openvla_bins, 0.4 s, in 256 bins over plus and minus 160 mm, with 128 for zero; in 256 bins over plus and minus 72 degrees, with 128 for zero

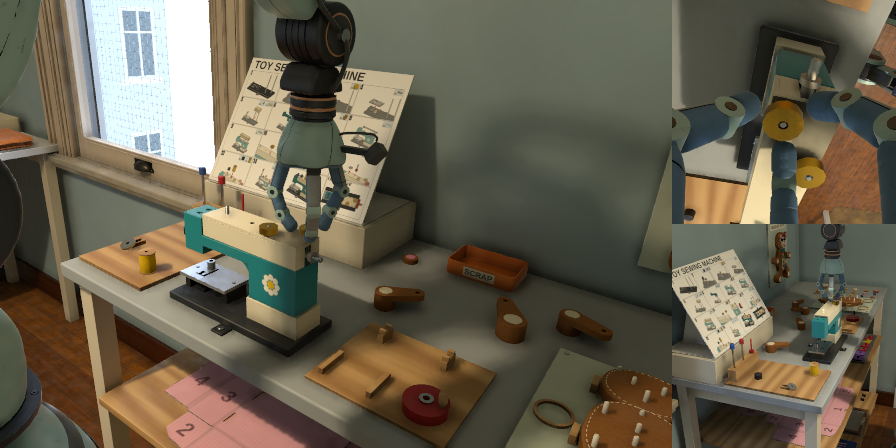R -38 1 721, -5 92 38, -79 19 -58, 35, tips 0 -26 147, 22 13 146, -22 13 147. Base. Camera 435, 5 -93 -37

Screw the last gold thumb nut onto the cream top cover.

128 129 128 128 128 128 42 128 133 128 125 127 128 132 126 128 128 128 128
